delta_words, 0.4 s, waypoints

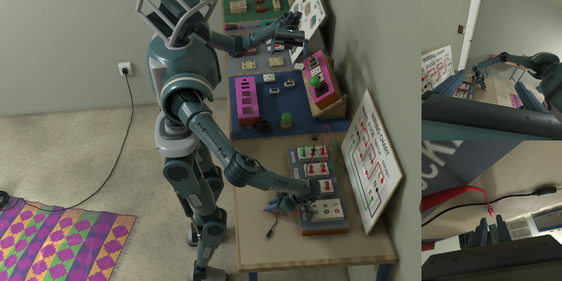R 83 1467 1203, -65 70 28, -40 0 -92, 21. L 195 1090 1632, -13 7 -99, -98 -14 12, 110. Base. Camera 2320, -6 68 73, 100 9 0

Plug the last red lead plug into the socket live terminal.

R left 5 down 18 near 1 tipaway 0 L right 0 B500500500
